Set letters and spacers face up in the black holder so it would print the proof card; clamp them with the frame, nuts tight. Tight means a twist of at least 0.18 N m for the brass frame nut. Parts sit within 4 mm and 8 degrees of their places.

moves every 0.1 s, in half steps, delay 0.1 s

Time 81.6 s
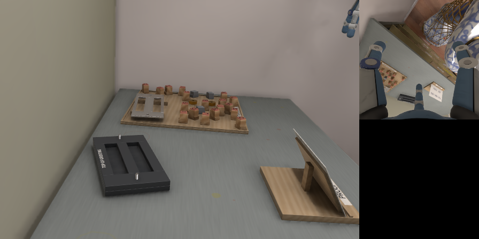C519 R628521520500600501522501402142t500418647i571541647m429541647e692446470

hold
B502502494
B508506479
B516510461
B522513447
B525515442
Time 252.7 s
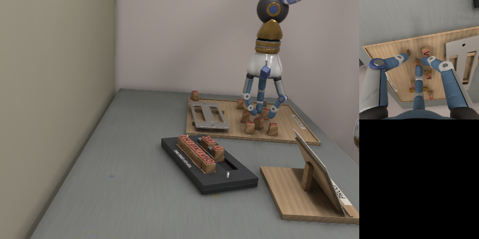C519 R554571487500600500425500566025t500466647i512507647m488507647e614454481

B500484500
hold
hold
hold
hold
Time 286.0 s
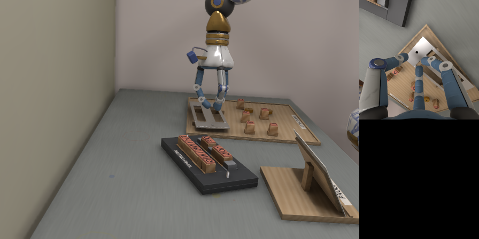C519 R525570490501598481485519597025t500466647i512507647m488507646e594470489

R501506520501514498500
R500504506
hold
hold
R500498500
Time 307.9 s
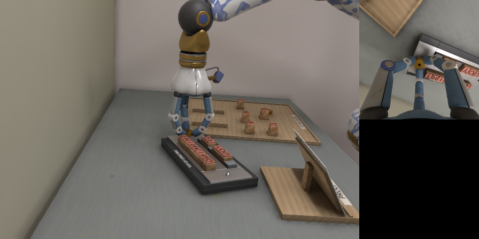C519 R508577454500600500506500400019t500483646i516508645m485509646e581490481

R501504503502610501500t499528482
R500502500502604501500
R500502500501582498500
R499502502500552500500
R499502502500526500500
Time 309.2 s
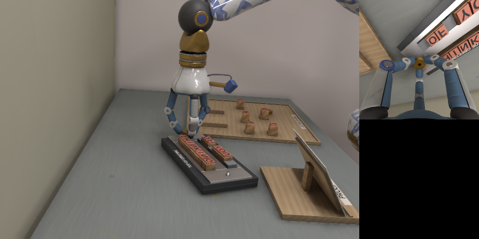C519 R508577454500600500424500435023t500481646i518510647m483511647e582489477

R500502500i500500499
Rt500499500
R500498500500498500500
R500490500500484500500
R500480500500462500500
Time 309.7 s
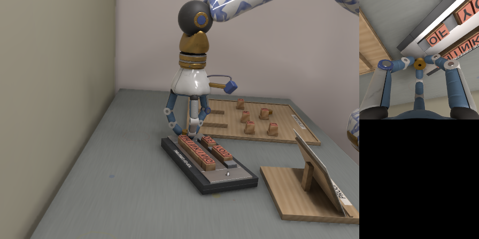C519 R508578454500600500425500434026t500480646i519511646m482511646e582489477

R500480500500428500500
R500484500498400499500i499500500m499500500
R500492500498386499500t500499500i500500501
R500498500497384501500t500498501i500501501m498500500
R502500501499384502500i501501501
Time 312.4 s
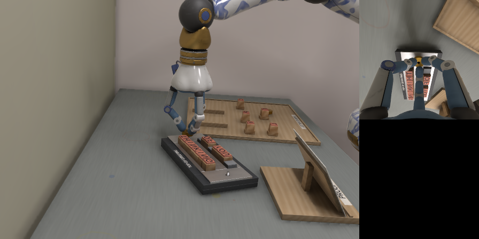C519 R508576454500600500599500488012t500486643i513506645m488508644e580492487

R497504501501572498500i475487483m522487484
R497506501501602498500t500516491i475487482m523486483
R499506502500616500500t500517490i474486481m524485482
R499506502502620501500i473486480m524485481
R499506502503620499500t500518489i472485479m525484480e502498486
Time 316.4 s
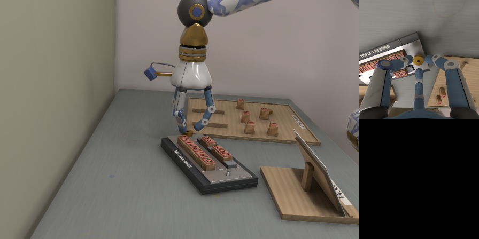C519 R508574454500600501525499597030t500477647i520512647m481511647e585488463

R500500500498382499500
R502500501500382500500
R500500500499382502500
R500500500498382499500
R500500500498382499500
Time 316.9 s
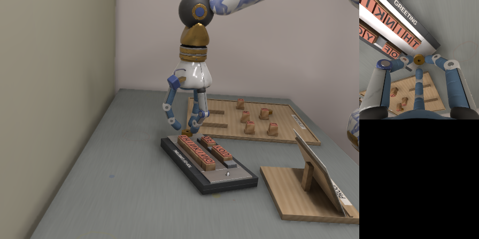C519 R508574454500600500426500568030t500477646i520512647m480512647e584487469

R500500500498382499500
R502500501500382500500
R502500501500382500500
R501500498498380499500
R500500500498382499500
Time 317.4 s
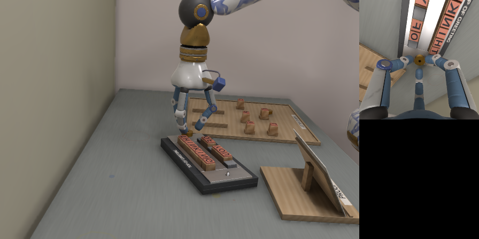C519 R508574454500600500406500467030t500477646i520512647m480512647e583487474

R500500500498382499500
R500500500498382499500
R500500500499382502500
R500498500499380502500
R500498500500382500500
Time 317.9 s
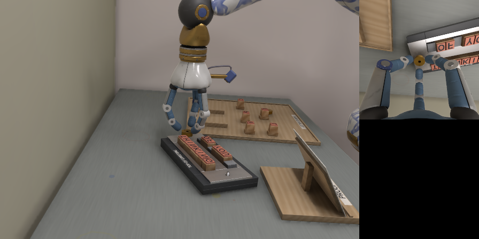C519 R508574454500600500485500401030t500477646i520512647m480512647e582488480

R500500500498382499500
R500500500498382499500
R502500501498382499500
R500500500499382502500
R500504500499384502500
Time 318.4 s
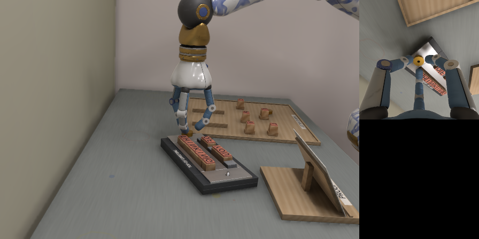C519 R508574454500600500580500440030t500477646i520512647m480512647e580491485

R500510500500394500500
R500514500498426499500
R500512500498462499500
R502506501500486500500
hold
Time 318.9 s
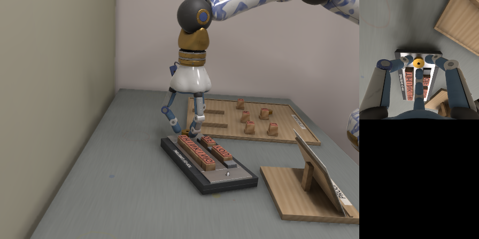C519 R508577454501600500600499493030t500477646i520512647m480512647e579493487

hold
hold
Rt500504500i495497500m504497500
hold
Rt500504500i495497500m505497500
Rt500501500i498499499m502499499
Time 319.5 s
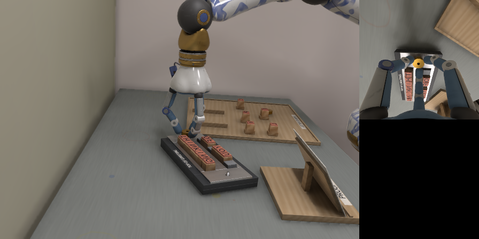C519 R508577454500600500600500493023t500479647i516509647m483510647e579493487

Rt500512495i486492492m515491492
Rt500522488i474485481m527484481
R500500500500508500500t500527484i469482475m532481475
R499500502500526500500t500521488i476486483m525485482
R497506501500554500500t500513493i479488486m521489486
R497506503502588501500t500514492i478488485m522488485
R497506503502610501500t500515492m523487484e501496487
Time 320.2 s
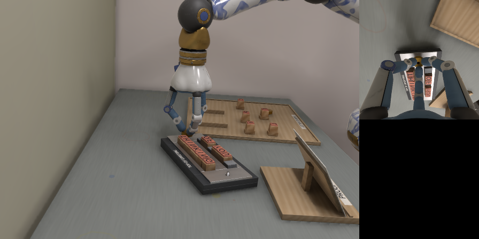C519 R508576454500600499594500466012t500486644i512507644m487507645e580492485

R497506503502618501500t500516491i477487483m524487483
R497506503502620501500i476486482m524486482
R499506504503620499500t500517490i475486481m525486481
R498506506503620499500i474485480m526485480
R498506506503620499500t500518489i473485480m527485480
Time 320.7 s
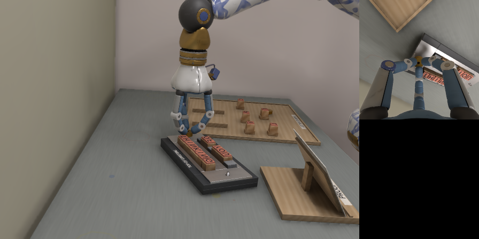C519 R508576453500600500516500401012t500486644i512507644m487507645e581490481

R498506506503620499500t500519488i473484478m528484478
R500506506503622499500
R500506506503622499500
R500506506503620499500
R501506507503620499500
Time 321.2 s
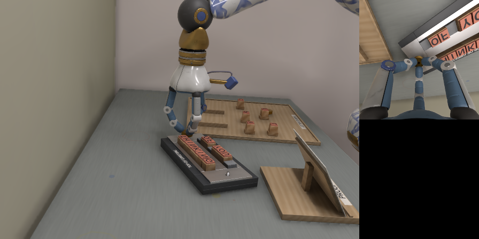C519 R507576453500600500420499440012t500486644i513507644m487507645e582489475

R501506507503620499500
R502506505501620498500
R502506505501620498500
R502506505501620496500
R503506503503620497500
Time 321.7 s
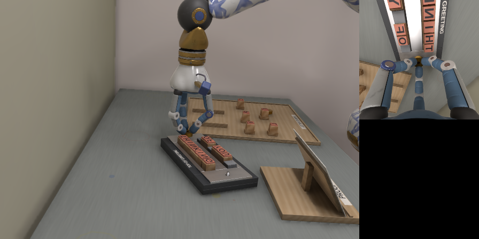C519 R507576454500600499409500542012t500486644i513507644m487507645e583488470

R503506503503620499500
R501506503501620498500
R501506503501620498500
R501506503503620499500
R500506500503620499500t500521487i471484477m529484477
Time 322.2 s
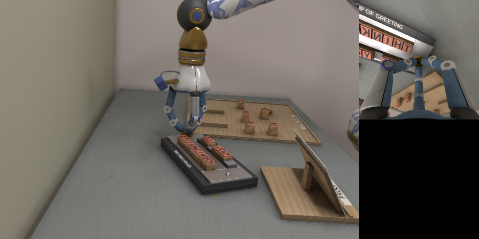C519 R508576454500600499494501600012t500486644i512506644m487506645e584489464

R499506502501620498500
R497506501500616500500
R497506501502612501500
R497506501503590499500
R496506500502558501500i472484478
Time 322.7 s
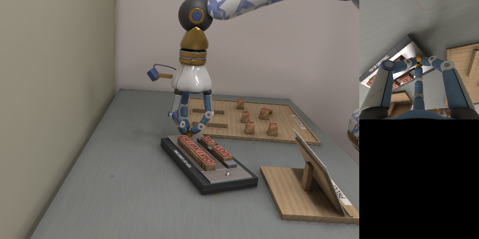C519 R508576454500600499582500557012t500486644i512507644m487507645e585490459

R495506502502530501500
R497506503500512500500
R495506502500504500500t500520488m528484478
hold
hold
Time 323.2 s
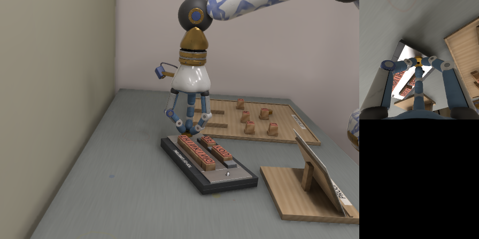C519 R508576454500600500592500539012t500486644i512507644m487507645e585491458

R497498503t500517490i475486481m526486481
R497492503499498502500t500507496i487492492m514492491
R497486503499480502500t500496501i502501500m499501499
R497484503499458502500t500491503i508504502m493504502
R497488501499424502500t500490503i510506503m493505502
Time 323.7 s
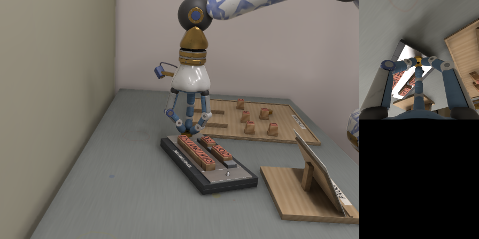C519 R508575454500600500588500548011t500485644i511506643m487507644e586489459

R500498500500398500500t500494502i508505502
R500500500500386500500i503502501m497502501
R500498500500382500500
R500498500497382501500
R500500500497382501500
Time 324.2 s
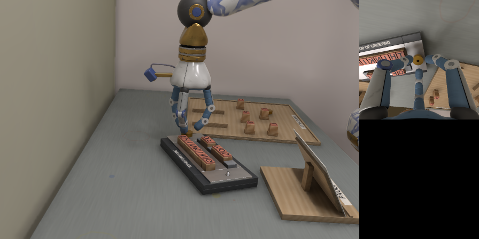C519 R508574454500600500512500599030t500477647i520512647m480511647e585488464

R499500502500382500500
R500500500500382500500
R501500498498382499500
R500500500498384499500
R500500500498382499500
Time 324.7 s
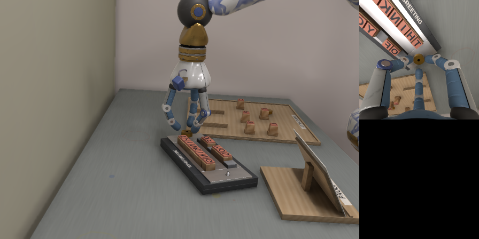C519 R508574454500600500418500557030t500477647i520512647m480511647e584488470

R500500500499382502500
R500500500499382502500
R500498500498382499500
R500500500498382499500
R502500501500382500500
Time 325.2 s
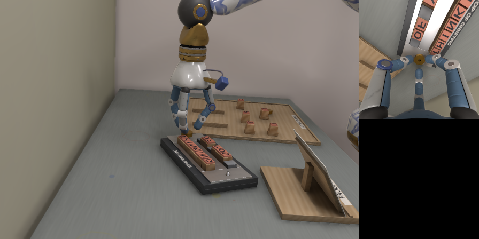C519 R507574454500600500411500455030t500477647i520512647m480511647e583488475

R502500501500382500500
R500500500500382500500
R500500500498382499500
R500498500498384499500
R501498498497382501500
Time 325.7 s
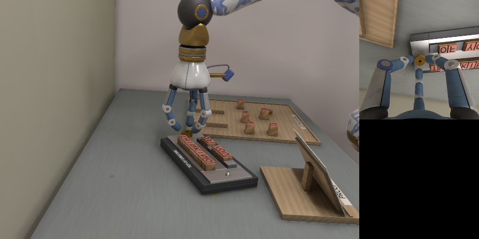C519 R508574454500600500497500400030t500477647i520512647m480511647e581489480

R500500500499382502500
R502500501499382502500
R501502498500384500500
R500506500500386500500
R500510500498396499500
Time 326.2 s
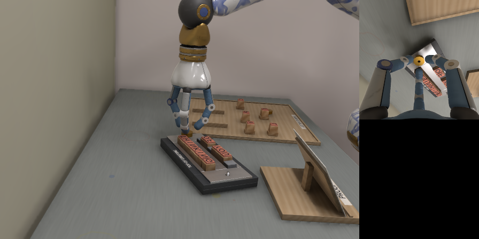C519 R508574454500600500586500449030t500477647i520512647m480511647e580491485

R502514501498426499500
R500512500500462500500
R500506500499486502500
R500502500500496500500
R500500500500500500500
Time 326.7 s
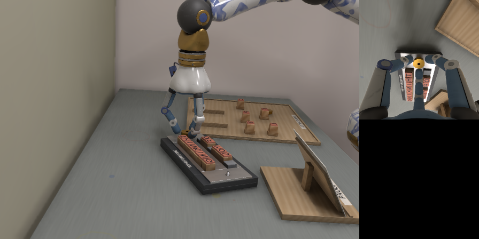C519 R508577454500600500600500493030t500477647i520512647m480511647e579493487

hold
Rt500503500i498499500m503498500
Rt500505500i496498500m505497500
Rt500505500
Rt500505500i496498500m501500500
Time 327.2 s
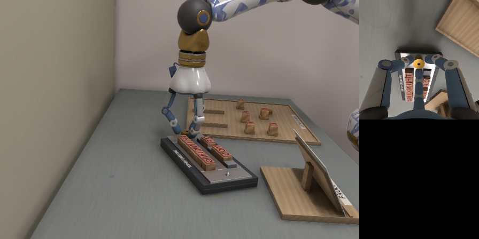C519 R508577454500600500600500493025t500480647i518510647m482510647e579493487

Rt500501499i499499499m503498498
Rt500512494i486492492m516491491
Rt500519490i478487486m526485484
Rm524486485
R501500503500502500500t500519490i479488486m524486484
R501506503500518500500t500514492m521488486
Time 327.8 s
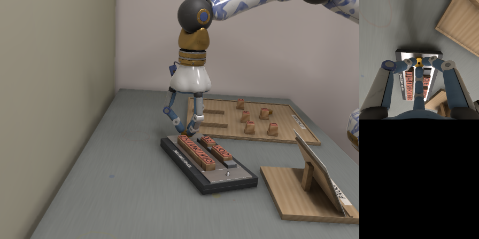C519 R508576454500600500600500493012t500487644i513507644m487507645e580493487

R499506502500538500500t500514492i480489487m522488486e499502502
R499506502501572498500i479488486m523487485
R497506501501600498500t500515491i478488485m524487484
R499506502503616499500t500516491i477488484m524486483
R499506502503620499500t500517490i476487483m525486482
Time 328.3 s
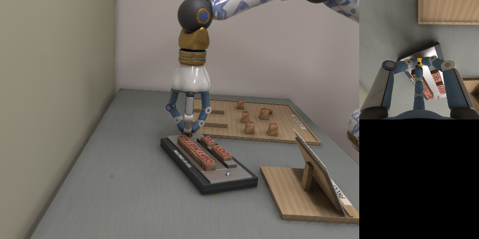C519 R508576454500600499572500431012t500487644i513507644m487507645e580492484

R499506502503620499500
R499506504503620499500
R499506504503620499500
R499506504503620499500
R499506504503620499500
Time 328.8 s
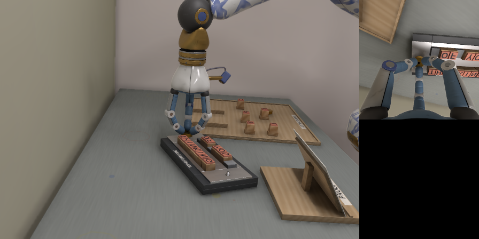C519 R508576454500600500473500404012t500487644i513507645m487508645e581490479

R499506504503620499500t500516491i477487484m524486483
R500506504501620498500
R500506504501620498500
R500508504503620499500
R501508503503620499500
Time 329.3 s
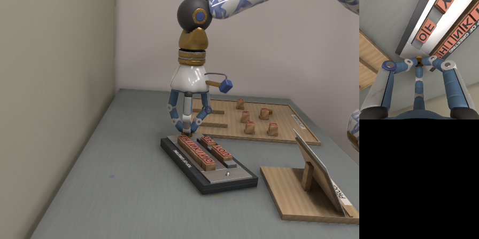C519 R507576454500600500402500478012t500487644i514507645m487507645e582489473

R501508503503620499500
R500508504501620498500t500515491i478488485m523487484
R500508504501620498500
R501508503503620499500
R501508503503620499500
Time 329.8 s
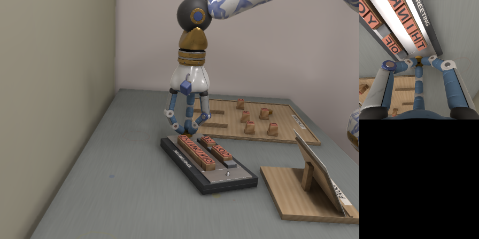C519 R508576454500600500435500576012t500487644i513506644m487507645e584489468

R499508502503620499500
R499508502501620498500
R499508502503620499500
R499508502503620499500t500516490i477488484m524487483
R499508502502620501500
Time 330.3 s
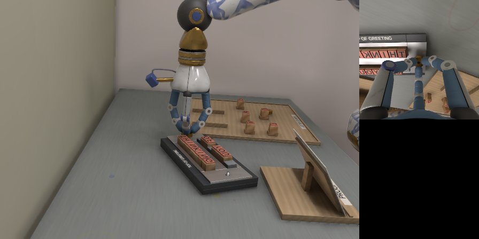C519 R508576454500600499536500593012t500487644i513506644m487507645e585490462

R497508501502616501500
R497506501503604499500
R497506503501574498500t500518490i476487483m525486482
R497506503500542500500
R497506503502520501500
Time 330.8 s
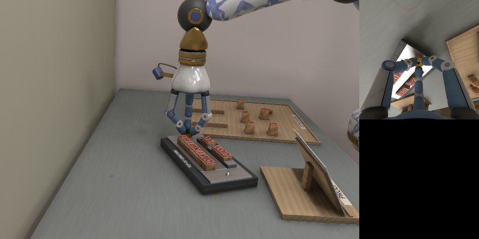C519 R508576454500600499591500542012t500487644i513507644m487507645e585491458

hold
hold
R497498503t500516491i477487484m525486483
R497492503500496500500t500511494i483491489m518490488
R497486503499480502500t500499500i496498498m505498497
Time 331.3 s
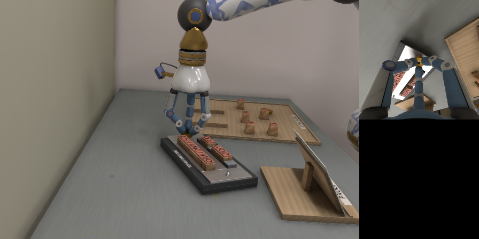C519 R508576454501600500592499540012t500487644i513507645m487507645e585491458

R497484503499458502500t500491502i506504502m495504501
R499486502499424502500t500490502i508505502m493505501
R500496500500398500500
R500500500500386500500m495503501
R500500500500382500500
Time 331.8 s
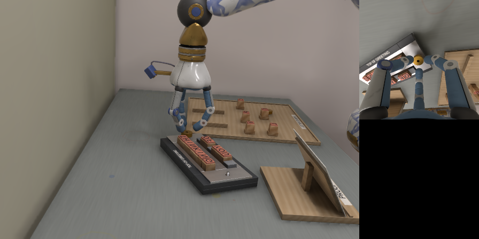C519 R507574454500600500543500590029t500477646i520511646m480511646e585489462

R500500500498382499500
R500498500498382499500
R500498500497382501500
R500500500497382501500
R500500500500382500500
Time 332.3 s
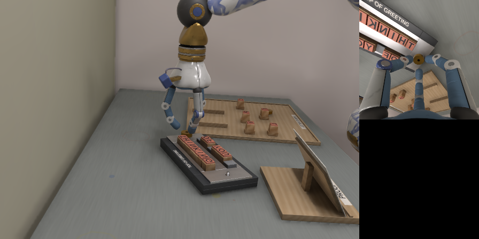C519 R507574454500600500441500581030t500477646i520512647m480512646e584488467

R500500500500382500500
R501500498498382499500
R502500501498382499500
R500500500498382499500
R500500500499384502500
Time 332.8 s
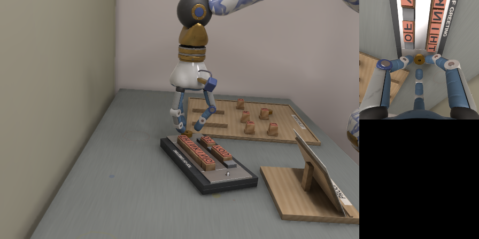C519 R508574454500600500401500486030t500477646i520512647m480512646e583488472

R500500500499384502500
R502498501498382499500
R502500501498382499500
R500500500500382500500
R500500500500382500500
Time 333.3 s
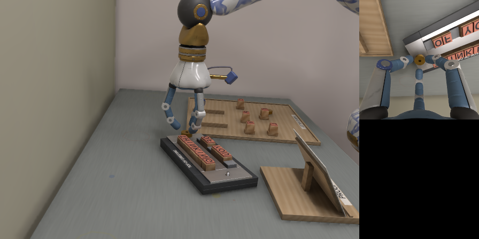C519 R508574454500600500465500406030t500477646i520512647m480512646e582488478

R500500500500382500500
R500500500497382501500
R500498500497382501500
R500500500500382500500
R500502500500384500500
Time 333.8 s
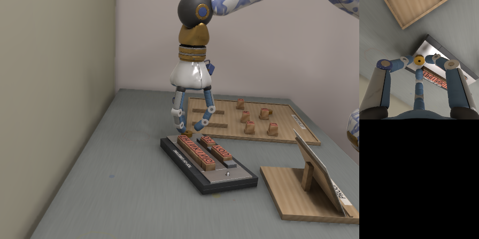C519 R507574454500600500566500425030t500477646i520512647m480512646e581490483

R500506500500386500500
R502510501497396501500
R503514499497428501500
R500514500500462500500
R500508500500484500500
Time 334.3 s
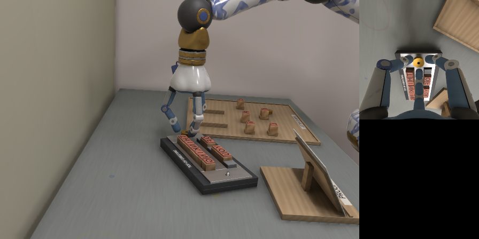C519 R508577454500600500600500491030t500477646i520512647m480512646e579493486

hold
hold
hold
Rt500502500i498499500m502499500
R500500500t500504500i496498500m504498500
Rt500504500
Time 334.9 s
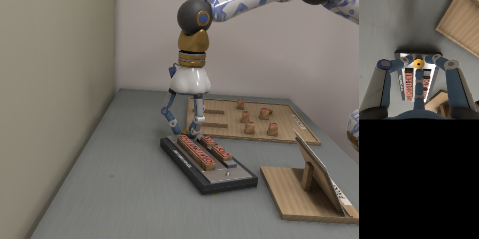C519 R508577454500600500600500493027t500479646i519511647m481511646e579493487

Rt500504500i496498500m504497500
Rt500500501m500499500
Rt500508496i489494494m511493494
Rt500516491i480488487m521488487
Rt500520489i477487485m525486484
R500500500500504500500i478487485m525486484
R500502500502518501500t500519490i478487485m525485484
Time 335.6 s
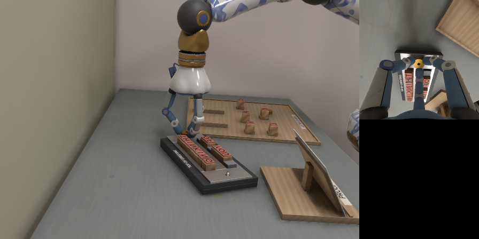C519 R508576454500600499600500493013t500487643i512507644m487508644e580493486

R498506499503538499500i478488485
R498506499501572498500i477487484m523486484
R498506499500602500500t500516491i476487483m524486483
R497506501502616501500t500517490i475486482m525485482e501496487
R497506501503618499500t500518490i475486481m526485481
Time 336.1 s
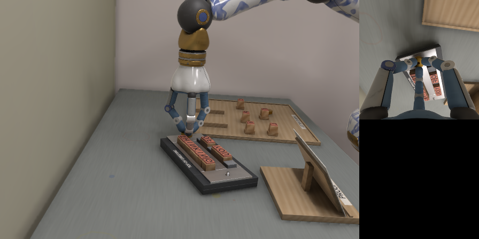C519 R508576454500600500579500439012t500487643i513507644m487508644e580491484

R497506501503620499500t500518489i474485480m527484480
R497506501503620499500t500519488i473485479m527484479
R497506501503620499500t500520488i472484478m528483478
R497506503501620498500t500520487i471484477m529483477
R499506504502622501500
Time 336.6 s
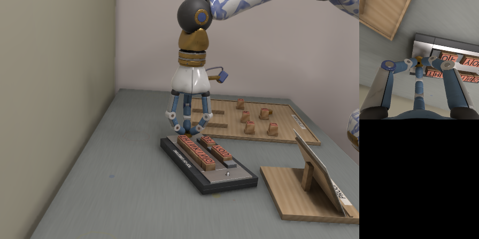C519 R508576453500600500484500401012t500487644i513507644m487508644e581490478

R499506504503620499500
R499506504503620499500
R499506504501620498500
R500506504501620498500
R500506504503622499500
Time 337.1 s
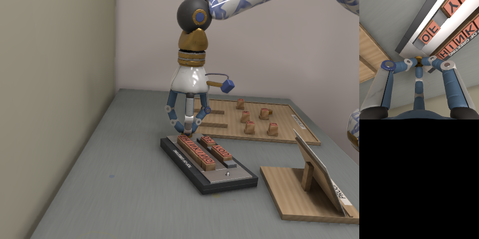C519 R507576453500600499405500468012t500487644i513506644m487508644e582489473

R501506503503620499500
R501506503501620498500
R501506503501620498500
R501506503503620499500
R501506503503620499500
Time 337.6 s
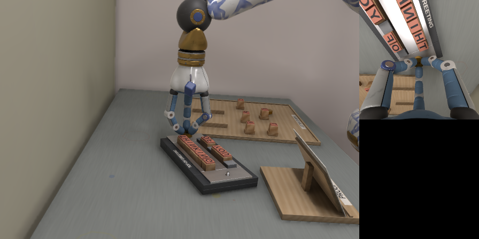C519 R507577454500600499427500569012t500486644i513506644m487507644e584489467

R501506503501620498500
R502506501501620498500
R500506500501620498500
R500506500503620499500
R500506500503620499500
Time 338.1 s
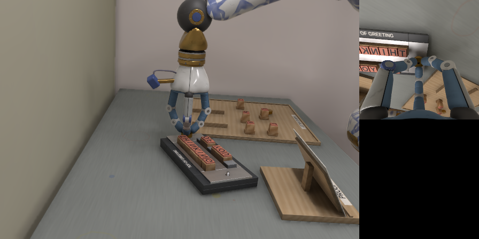C519 R507577454500600499526501597012t500486644i512506644m487507645e585490462

R498506499500616500500
R498506499500604500500
R497506501500574500500
R497506501502544501500
R497506501500520500500
